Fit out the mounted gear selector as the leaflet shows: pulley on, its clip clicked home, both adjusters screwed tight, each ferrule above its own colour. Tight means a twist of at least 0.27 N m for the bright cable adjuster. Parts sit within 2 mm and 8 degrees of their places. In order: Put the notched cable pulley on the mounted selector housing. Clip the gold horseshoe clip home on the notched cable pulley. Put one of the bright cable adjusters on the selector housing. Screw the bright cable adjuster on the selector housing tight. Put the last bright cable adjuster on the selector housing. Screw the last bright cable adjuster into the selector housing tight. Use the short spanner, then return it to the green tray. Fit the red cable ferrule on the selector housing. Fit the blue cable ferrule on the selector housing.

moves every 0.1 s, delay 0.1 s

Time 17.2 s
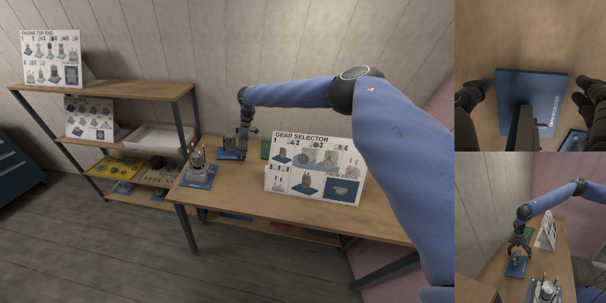C538 R524643443491600501498500400137t500425678i515584677m485584678e586526351

R515454499
R515453499
R515455498
R513461499t500499500e498478494
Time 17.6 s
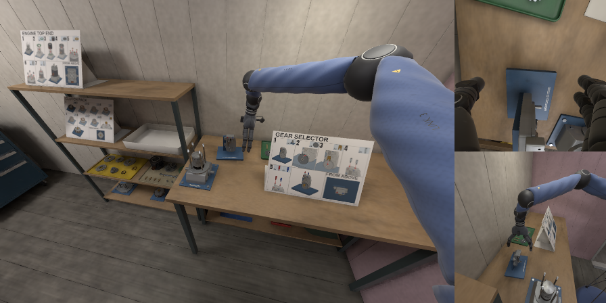C538 R531625443491600501498501400150t500414677i515586678m485586678e590515348

R509469499
R504482499
hold
hold
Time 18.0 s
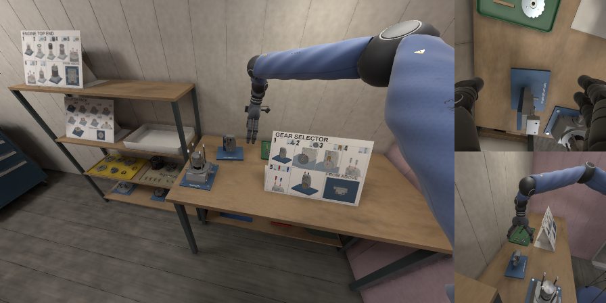C538 R535612443491600501498500400151t500413677i515586678m485586678e592507345

hold
R499498499
hold
Rt500498500i500502500m500502500
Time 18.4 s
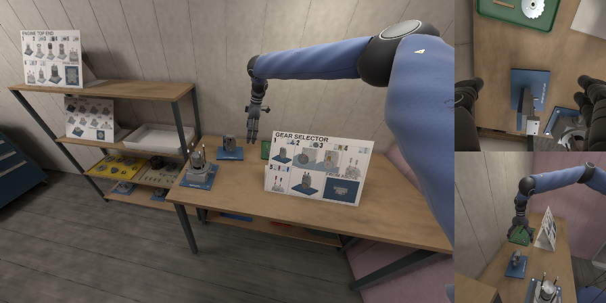C538 R535612443491600500498500400151t500413677i515586678m485586678e591507345

Rt500496500i500503500m500504500
Rt500496500i500504501
Rm500503501
hold
hold
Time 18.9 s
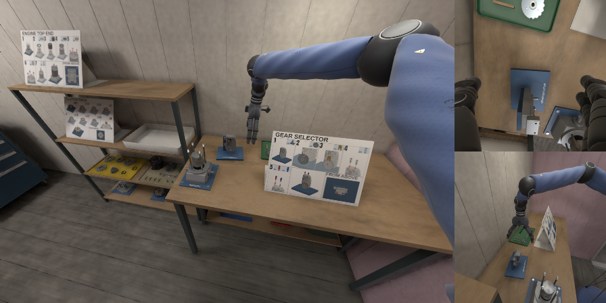C538 R535612443491600500498500400152t500408677i515591678m485590678e591507345

Rm500499500
R500498500501499500500t500504500i500496500m500495500
R507495502504496499500t500512500i500488500m500488500
R516491506510491497500m500489500
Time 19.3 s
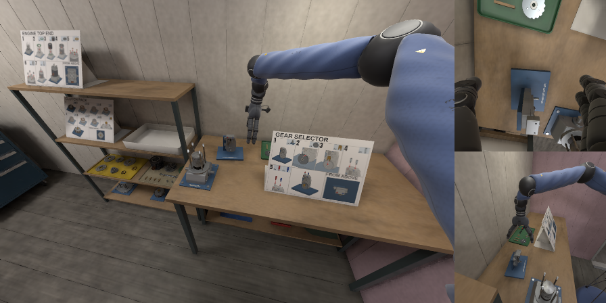C538 R536612443491600501499501400152t500410677i515588679m485588679e592507344

R527485510516486495500t500510499i500491499m500490499
R535481513521481494500t500508499i500491499m500490499
R543479515523477491500i500497499m500496499
R547479514523475488500t500505500i500496500m500496500
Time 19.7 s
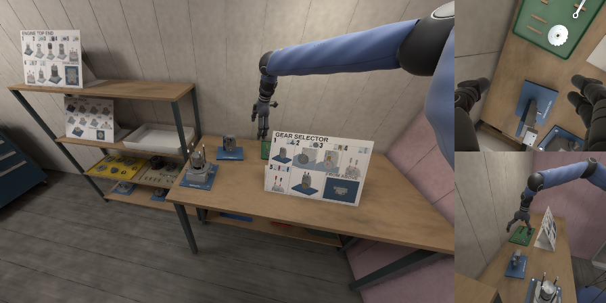C538 R549606449496597524523524406127t500424676i515574678m485573678e605500338

R551481511518474486500t500497501m500497500
R553485505510474484500t500506502i500490501m500489501e524481478
R554491498500474484500t500501500i500499500m500499500e515490486
R555493492492473484500t500511501i500492501m500493501e511500494
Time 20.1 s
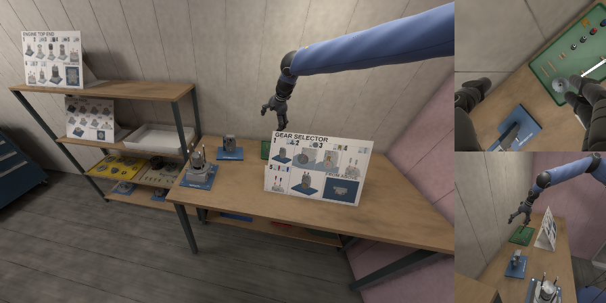C538 R571600454502590543562532428118t500427678i515569679m485567678e619491327

R553498488486475486500t500500499i500503499m500505500e506510502
R547499487484477488500e498512509
R535500488485482492500t500496499e494514512
R524499491489488494500e490510511
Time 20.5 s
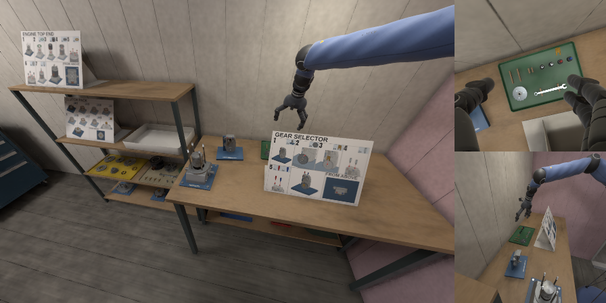C538 R593599449507596526588507452118t500429677i515570678m485570679e623491325

R511499495494494497500e490506509
R502498498
R499499498499500499500
R499499499
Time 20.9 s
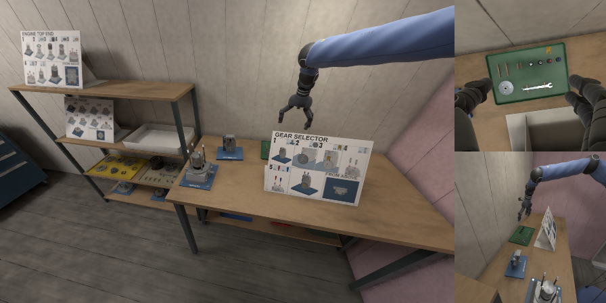C538 R597599447508598519591501460120t500428677i515571678m485571679e622493326

R498499500500502500500t500507500i500495500m500497500
R496501499500510502500t500515500i500487500m500489500
R494503498500520504500
R492505498501531506500t500508500i500487501m500489500
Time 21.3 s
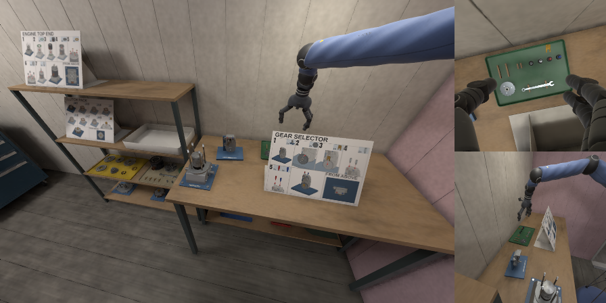C538 R597600447508598518587502451104t500437677i515563678m485565678e621494327

R489506497501538507500i500488500m500489500
R488507497501542508500t500501500i500488500m500489500
R488506497501543508500t500504500i500488495m500489499
R488507497500543507500t500507500i500488488m500488493
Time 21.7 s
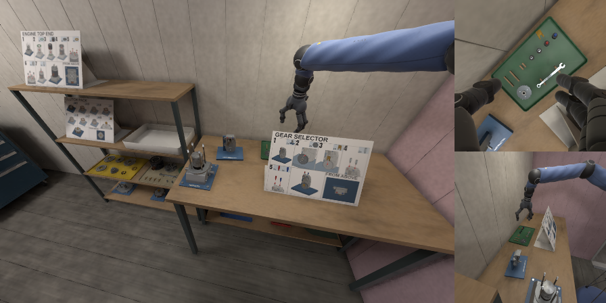C538 R593603446507598516546511412086t500442677i515549678m485552678e622500330

R488507497500543507500t500509500i500494493m500488488e494519511
R487507498500542507500t500511493i500496492m500494492e491510509
R489507497500541506500t500512489i500497494m500496493e491508508
R489507497500541506500t500510488i500498497m500499497e490505508
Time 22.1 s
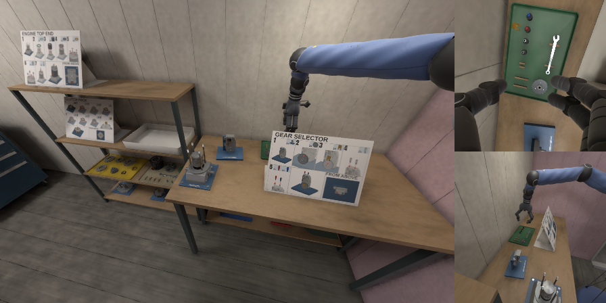C538 R588606445506599512485513402063t500454674i515539668m485539668e621506333

R489508497500542506500t500507499i500496499m500495497e491507508
R489506498500541505500t500500499i500500499m500499497e492510508
R488508497499542505500t500501496i500501500m500501500e490509508
R489508497499542505500t500506498i500496498m500496499e490508508
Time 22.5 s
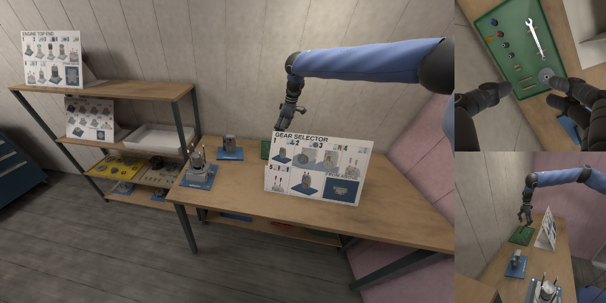C538 R584610445504599509431510429052t500461667i515536665m485536664e619508335

R488508497499541504500t500499499i500500499m500500499e490506507
R489508497499541504500t500501499i500499499m500499499e492511508
R489508497499541504500t500505497i500496499m500496498e492511508
R489509497499542503500t500500498i500501500m500501500e491510507
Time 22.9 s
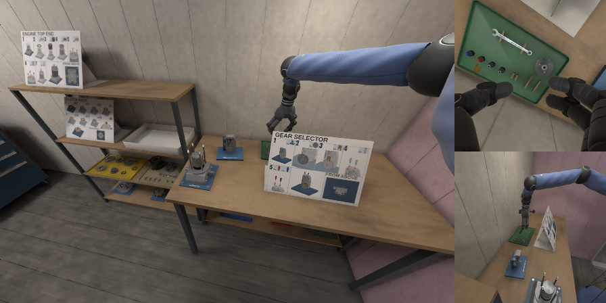C538 R580614444503600506402504482050t500463664i515535664m485535664e616510337

R488508498499541503500t500498498m500502499e490509508
R488508498498542503500i500503500m500503500e488508508
R489508497498541502500e490509507
R489511497498542502500e490509507
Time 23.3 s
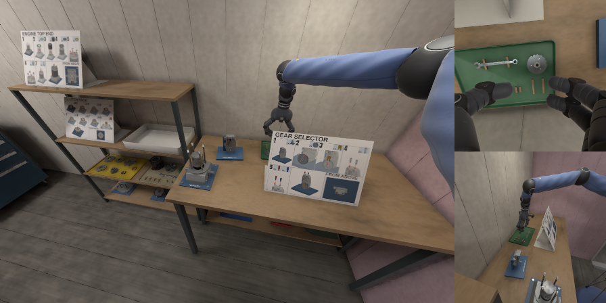C538 R576618443501600503409500542051t500463661i515536663m485536663e613512339

R488517497498543502500e493518508
R490526497498537501500e494523509
R493543498499525501500e495527510
R496548499500512500500e496526508
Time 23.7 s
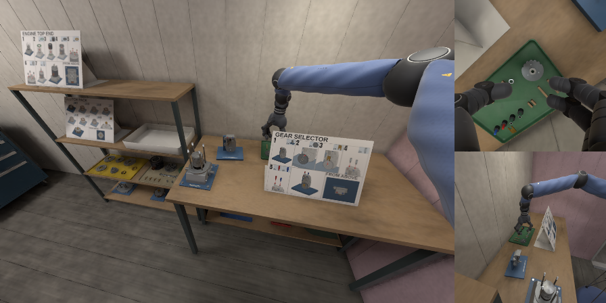C538 R572628442500600500446500584052t500462661i515536663m485536663e611518342

R498542498
R499526499501501500500
R500511499
hold
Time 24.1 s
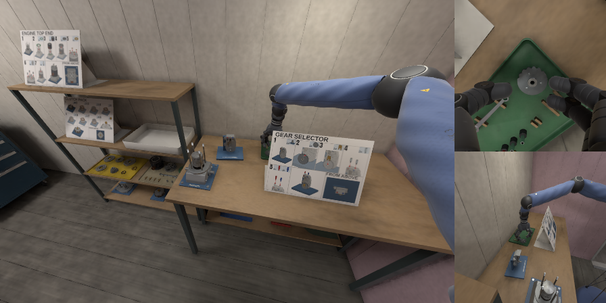C538 R571644442500600500452500588052t500462661i515536663m485536663e610526344

hold
hold
R498505500500497500500
R498511501500495500500
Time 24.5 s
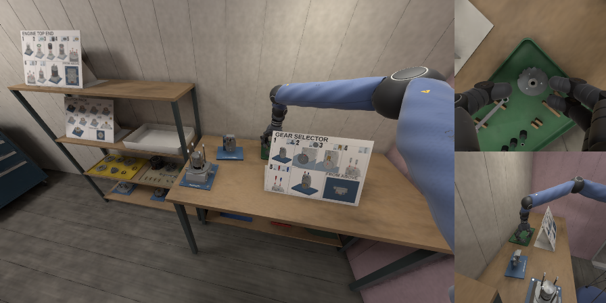C538 R571644442500600500452500588052t500462661i515536663m485536663e611527344

R498513501500496500500
R499510501500498500500
R499508500
R499506499
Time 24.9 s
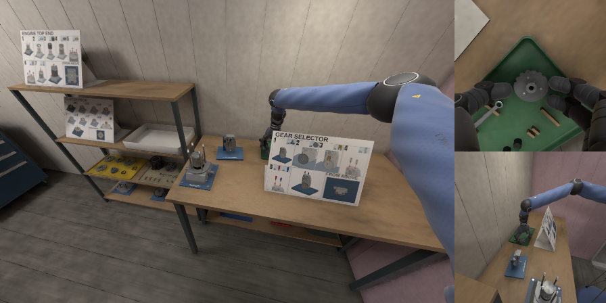C538 R571650443500600500447500585052t500462661i515536663m485536663e610530345

R499503499
hold
R499499499
Rt500506497i500496497m500495497
hold
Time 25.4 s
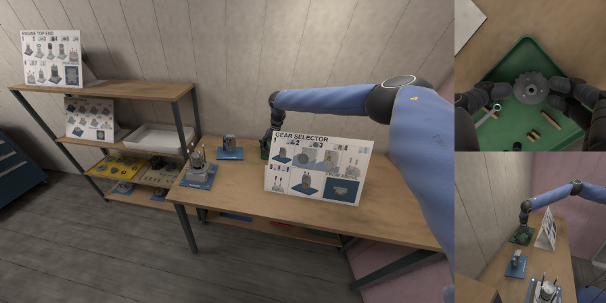C538 R571651443500600500447500585051t500462661i515536663m485536663e610531345

Ri500496497
Rt500497501i500502500m500502500
Rt500500501i500499500m500499500
Rt500503499i500497499m500497499
Rt500508496i500494497m500494497
hold
Ri500494497m500494497
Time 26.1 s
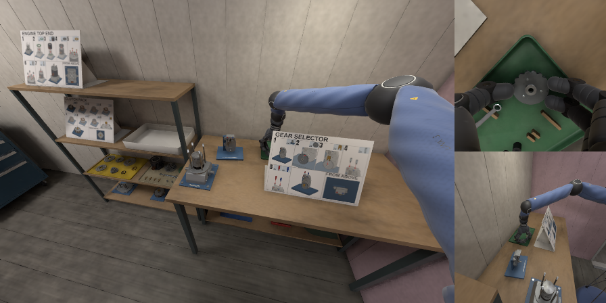C538 R571651443500600500447500585045t500465660i515533661m485533661e610531345

hold
R499497499
R499495499
R499492499
R499489499
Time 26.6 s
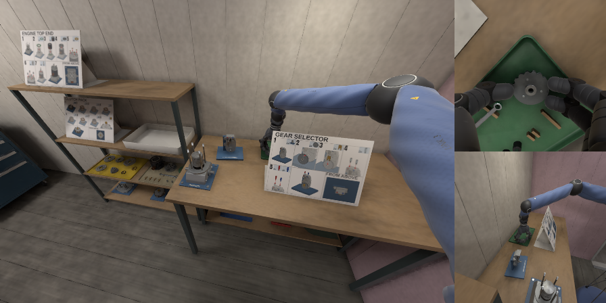C538 R571650443500600500447500585046t500465659i515533660m485533660e610531345

R499486499
R499484499e496492500
R499486499
hold
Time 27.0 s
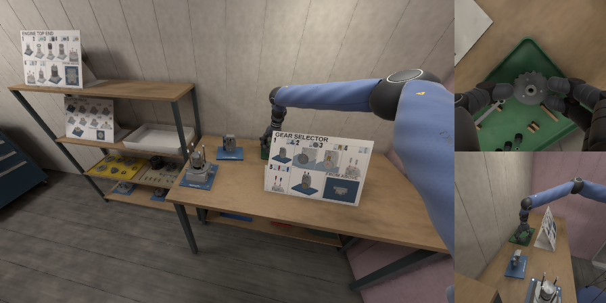C538 R571646442500600500447500585046t500465659i515533660m485533660e610528344

hold
hold
hold
R499484499
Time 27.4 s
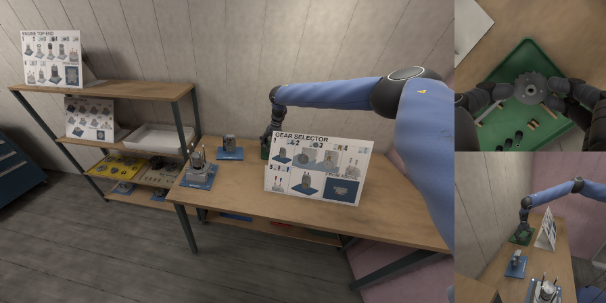C538 R571645442500600500447500585046t500465659i515533660m485533660e610527344

R499467499
R499450500
R499441499500499500500e492470495
R497436500501497500500e486457493
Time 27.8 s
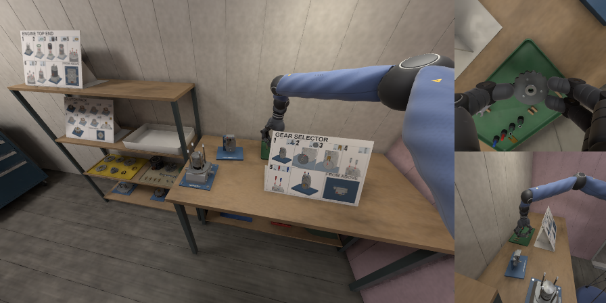C538 R571630443499600500447499585046t500465659i515533660m485533660e610520343

R494436500502493499500e484453490
R487441501506481498500e490457487
R479449502510470497500e499464485
R475465503512463495500e506475485
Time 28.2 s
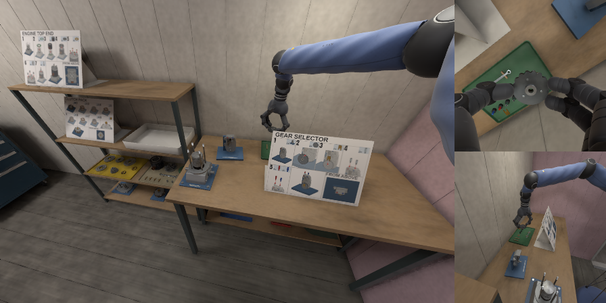C538 R568605443500600507431495573046t500465659i515533660m485533660e607500337

R474479504514460494500
R473489504514459491500
R472492504514459489500
R471493503514460487500e497482491
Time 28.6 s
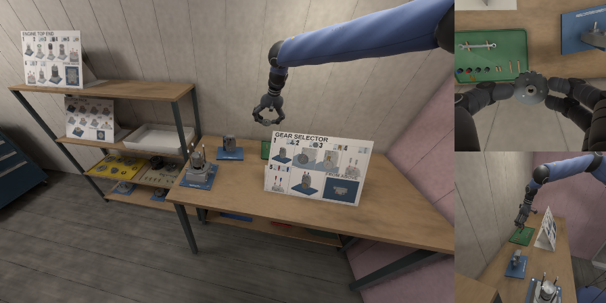C538 R557597446501596527402496520046t500465659i515533660m485533660e610490331

R472494502515461485500e495481491
R472495501515462483500e491482492
R473497500514462481500e489484494
R476500498514464479500e492490497
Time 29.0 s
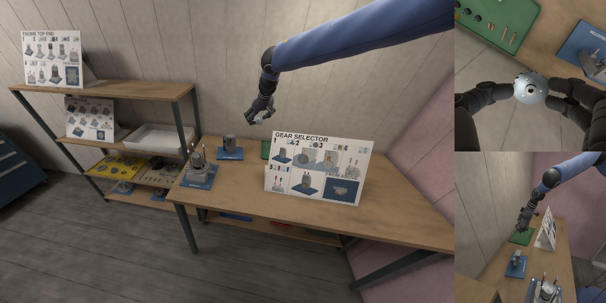C538 R546595448502589546408520466046t500465659i515533660m485533660e607481327

R477501497514465478500e504504501
R477504495514465475500e511516506
R479505494514468474500e504511506
R479506492514469472500e494504506
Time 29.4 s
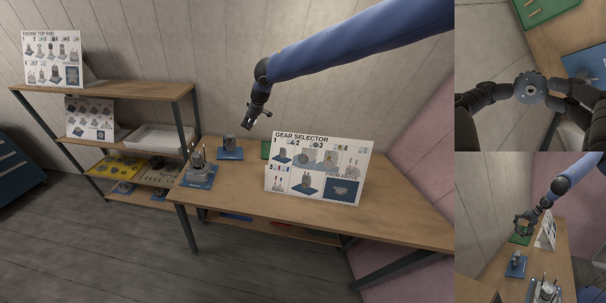C538 R537596447502577564449556434046t500465659i515533660m485533660e606480327

R478506490514471470500e491505507
R478508487514472468500e495514510
R480510486514474467500e493515512
R482511486514476466500e490516514
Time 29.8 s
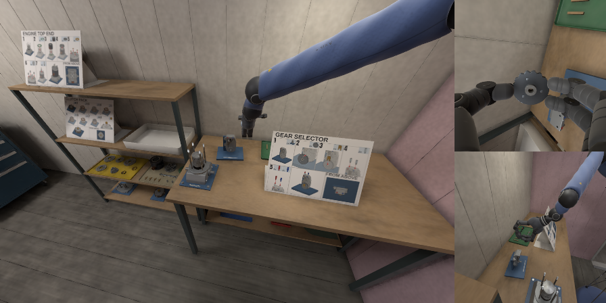C538 R528599443503561579509579439046t500465659i515533660m485533660e603481329

R482512484514478464500e487518516
R483516482514480462500e485524518
R484518481514482462500e485527519
R485519480513484461500e480531521
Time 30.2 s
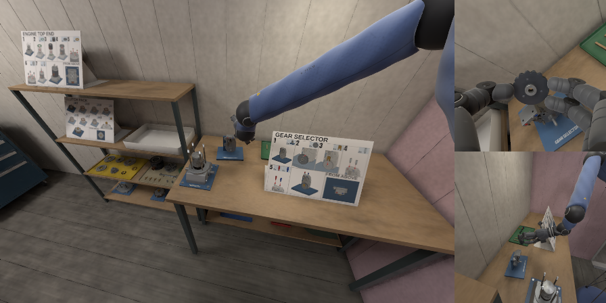C538 R521605437503542590566567466046t500465659i515533660m485533660e597488335

R486519480513486461500e461523521
R486520481513489461500e442521522
R485519482513491461500e439530524
R488515487510495472500e458536521
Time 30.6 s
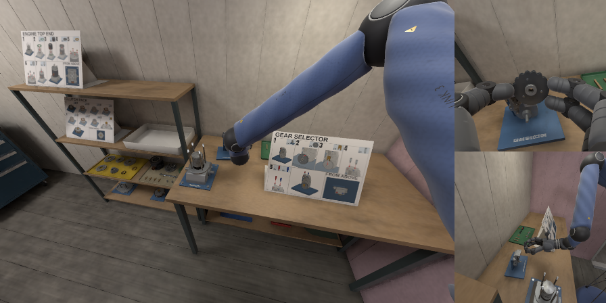C538 R516612429503523597597522492046t500465659i515533660m485533660e582496343

R495511494506498486500e481534515
R499510497503500492500e492530511
R499510497502501494500e495529510
R497510496503500494500e497531510
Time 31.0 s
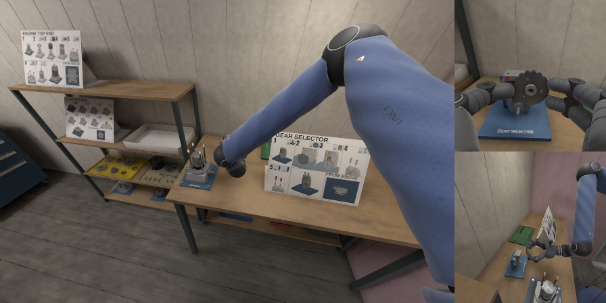C538 R514618426503515599600500497046t500465659i515533660m485533660e571508349

R493510496503499494500e521545510
R494510496502499494500e551563508
R502509498503500494500e558568504
R504509497504500494500e536553499
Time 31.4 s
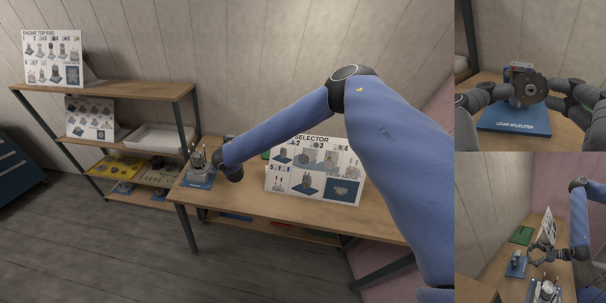C538 R513622425503513599600491498046t500465659i515533660m485533660e582527352

R499510495504499494500e516534499
R492521497e491510503
R490537502e466491508
R486534508e452477508
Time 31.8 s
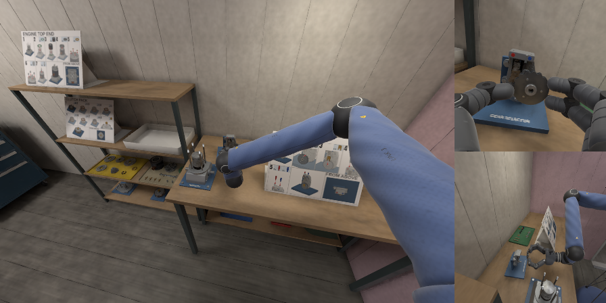C538 R512630426503509600599485498046t500465659i515533660m485533660e593547352

R484520513e453470506
R488507510
hold
hold
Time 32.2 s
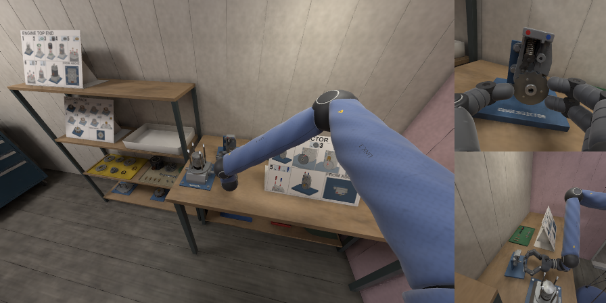C538 R508638430503508600599485498046t500465659i515533660m485533660e580542355

R499498498499500499500
R498499498
hold
hold
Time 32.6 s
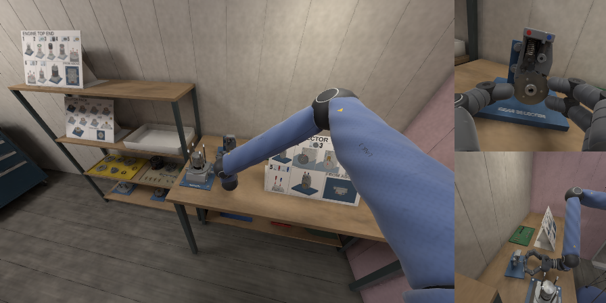C538 R507638430503509600599484498046t500465659i515533660m485533660e579541355

R499504500502500503500
R498510503505501506500
R498511505505501506500
R499506506503500503500
